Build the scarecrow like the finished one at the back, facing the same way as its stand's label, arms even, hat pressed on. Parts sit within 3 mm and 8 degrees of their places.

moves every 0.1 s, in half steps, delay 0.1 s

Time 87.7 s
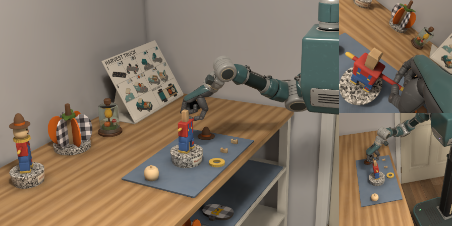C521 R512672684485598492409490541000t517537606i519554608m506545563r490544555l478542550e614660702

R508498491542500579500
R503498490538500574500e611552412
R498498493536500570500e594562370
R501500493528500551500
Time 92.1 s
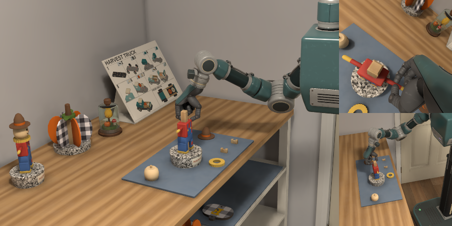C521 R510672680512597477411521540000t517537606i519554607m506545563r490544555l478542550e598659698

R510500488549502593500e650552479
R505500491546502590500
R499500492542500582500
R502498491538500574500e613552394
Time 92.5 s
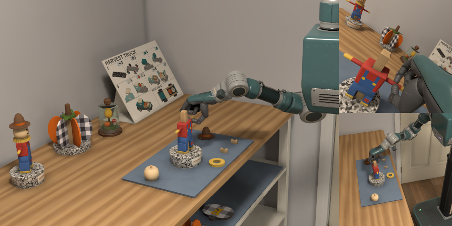C521 R509671681452587509420452536000t518537606i519554607m506545563r490544555l478542550e626669691

R502498491536500567500e591554360
R505502491514500524500
R501504493487498472500
R496502499469500442500
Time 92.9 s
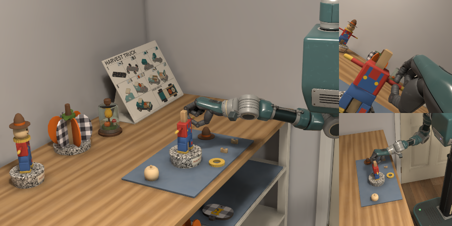C521 R508670680438577516429436531000t518537606i519554608m506545563r490544555l478542550e633673681

R497504497460500425500
R499504494456498411500
R499504494451496402500
R499504494446498395500e338436526
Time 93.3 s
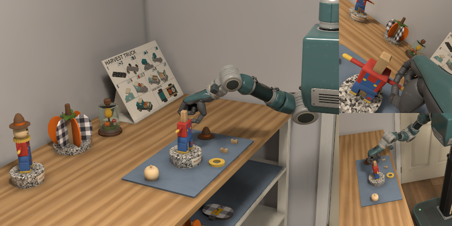C521 R509672679493599487409499541000t517537606i519554607m506545563r490544555l478542550e605665694

R502500494469498439500e414442537
R505500494512500520500
R512498492532500559500
R512498492520500539500
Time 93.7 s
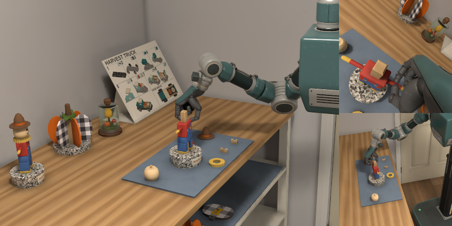C521 R510671679499599484409506541000t518537606i519554607m506545563r490544555l478542550e603661699

R501502496
R495504496500500503500
hold
hold
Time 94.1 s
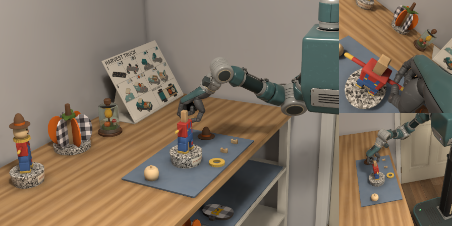C521 R510671679494599487409500541000t518537606i519554607m506545563r490544555l478542550e606661699

R502502494518502535500e560512499
R502502494536502570500
R509498492540500581500
R506498489537500573500e613548426
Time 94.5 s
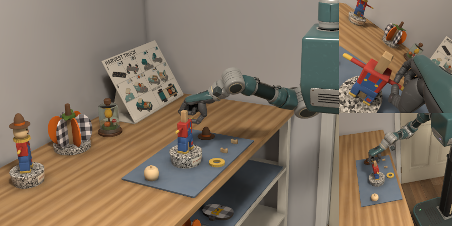C521 R509671679457590506417458537000t518537606i519554607m506545563r490544555l478542550e623666695

R502498491533500565500e596556390
R502500494527500555500e574548385
R502500494507500513500
R501500496485500468500
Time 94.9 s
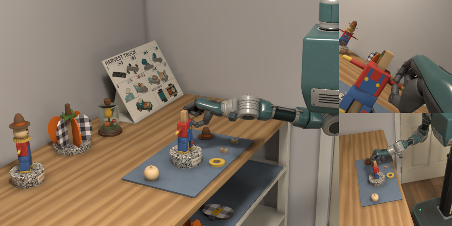C521 R508670679432571519435430528000t518537606i519554608m506545563r490544555l478542550e636674680

R497500497471500443500
R497502497465500428500
R498502496459498416500
R498502496454498407500
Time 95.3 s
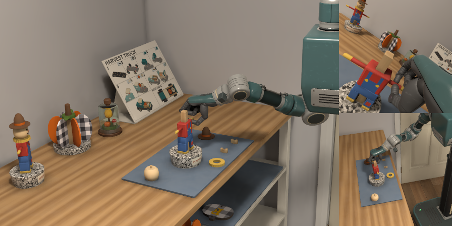C521 R509671679474596497412477541000t518537606i519554607m506545563r490544555l478542550e614666694

R498502496450498399500e345438524
R501500496463498427500e395440526
R504500495502500504500
R509498492529500557500
